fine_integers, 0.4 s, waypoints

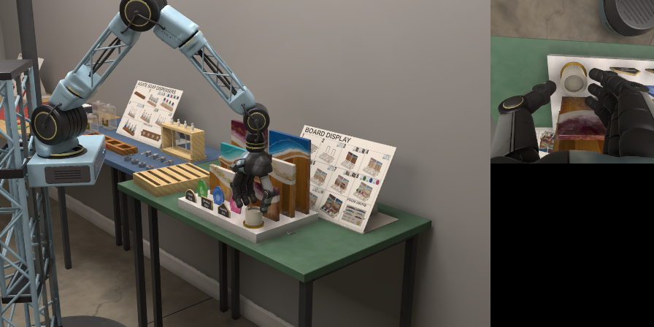R 681 -189 110, -1 2 -100, -57 82 2, 59, tips 0 -42 176, 30 38 178, 0 40 178, -30 38 178. Base. Camera 459 -2060 812, 10 95 -29, 99 -10 0
68120,-18908,10951,9289,-29963,-362,5945,0,-4238,17631,3034,3795,17808,0,4036,17807,-3034,3811,17799,0,0,0

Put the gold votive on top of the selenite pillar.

70268,-10908,23742,9782,-29773,-360,5157,0,-3898,17616,3034,3707,17788,0,3655,17789,-3034,3740,17778,1,1,1
